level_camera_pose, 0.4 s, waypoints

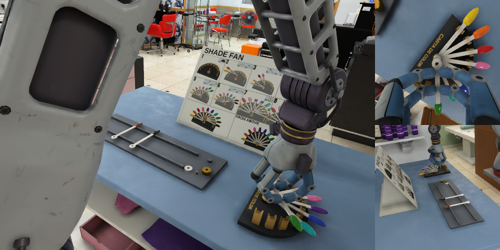R 219 375 394, 0 100 0, 99 0 14, 4, tips 18 -10 129, 18 10 130, -18 10 130, -18 -9 130. Base. Camera 437, 3 48 88, 100 -6 0
R555594349500600500599500514004t500500500i500500500m500500500r500500500 B500500500

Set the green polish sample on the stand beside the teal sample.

R555595349500600500599500514000t500512492i500479484m500480486r500519488
